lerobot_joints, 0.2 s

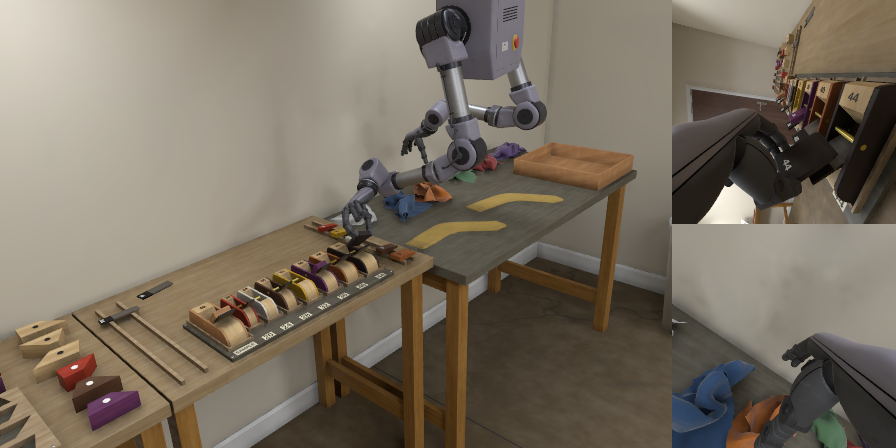R joints -29 -4 127 158 57 -161, 330 -196 1022, 7 -13 -99, 94 -32 11, 96, tips 15 -12 123, 26 105 124, 5 106 125, -16 106 122, -40 102 103. L joints -22 3 91 -57 -90 65, 185 442 979, -55 41 -73, -43 -89 -18, 37, tips 16 -20 124, 23 -72 125, 5 -71 125, -12 -43 55, -28 -40 51. Torso joints 787. Base. Camera -700 1820 1698, 53 -75 -39, -83 -55 -6
{"right_j1.pos": -29.4, "right_j2.pos": -4.0, "right_j3.pos": 126.7, "right_j4.pos": 157.8, "right_j5.pos": 57.3, "right_j6.pos": -160.6, "right_grip.pos": 100, "right_thumb_x.pos": 15.0, "right_thumb_y.pos": -12.1, "right_thumb_z.pos": 123.1, "right_index_x.pos": 25.9, "right_index_y.pos": 105.4, "right_index_z.pos": 124.4, "right_middle_x.pos": 5.0, "right_middle_y.pos": 106.3, "right_middle_z.pos": 125.3, "right_ring_x.pos": -16.1, "right_ring_y.pos": 106.2, "right_ring_z.pos": 121.7, "right_little_x.pos": -39.7, "right_little_y.pos": 102.0, "right_little_z.pos": 103.2, "left_j1.pos": -21.9, "left_j2.pos": 2.8, "left_j3.pos": 91.1, "left_j4.pos": -56.8, "left_j5.pos": -90.4, "left_j6.pos": 65.0, "left_grip.pos": 39, "left_thumb_x.pos": 16.0, "left_thumb_y.pos": -19.7, "left_thumb_z.pos": 124.2, "left_index_x.pos": 22.7, "left_index_y.pos": -71.8, "left_index_z.pos": 125.2, "left_middle_x.pos": 5.0, "left_middle_y.pos": -71.5, "left_middle_z.pos": 125.0, "left_ring_x.pos": -11.8, "left_ring_y.pos": -42.9, "left_ring_z.pos": 55.4, "left_little_x.pos": -27.8, "left_little_y.pos": -40.5, "left_little_z.pos": 51.0, "t1.pos": 786.7, "forward.pos": 0.0, "left.pos": 0.0, "turn_left.pos": 0.0}

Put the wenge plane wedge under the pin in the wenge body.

{"right_j1.pos": -29.4, "right_j2.pos": -3.9, "right_j3.pos": 126.7, "right_j4.pos": 157.8, "right_j5.pos": 57.4, "right_j6.pos": -160.6, "right_grip.pos": 100, "right_thumb_x.pos": 15.0, "right_thumb_y.pos": -12.0, "right_thumb_z.pos": 123.1, "right_index_x.pos": 25.9, "right_index_y.pos": 105.4, "right_index_z.pos": 124.4, "right_middle_x.pos": 5.0, "right_middle_y.pos": 106.3, "right_middle_z.pos": 125.3, "right_ring_x.pos": -16.1, "right_ring_y.pos": 106.2, "right_ring_z.pos": 121.8, "right_little_x.pos": -39.7, "right_little_y.pos": 102.0, "right_little_z.pos": 103.2, "left_j1.pos": -19.1, "left_j2.pos": 3.7, "left_j3.pos": 87.2, "left_j4.pos": -55.4, "left_j5.pos": -94.3, "left_j6.pos": 65.9, "left_grip.pos": 23, "left_thumb_x.pos": 21.9, "left_thumb_y.pos": -71.6, "left_thumb_z.pos": 98.2, "left_index_x.pos": 20.8, "left_index_y.pos": -43.4, "left_index_z.pos": 115.1, "left_middle_x.pos": 5.0, "left_middle_y.pos": -45.7, "left_middle_z.pos": 113.8, "left_ring_x.pos": -11.6, "left_ring_y.pos": -42.5, "left_ring_z.pos": 55.8, "left_little_x.pos": -27.6, "left_little_y.pos": -40.6, "left_little_z.pos": 51.0, "t1.pos": 786.8, "forward.pos": 0.0, "left.pos": 0.0, "turn_left.pos": 0.0}
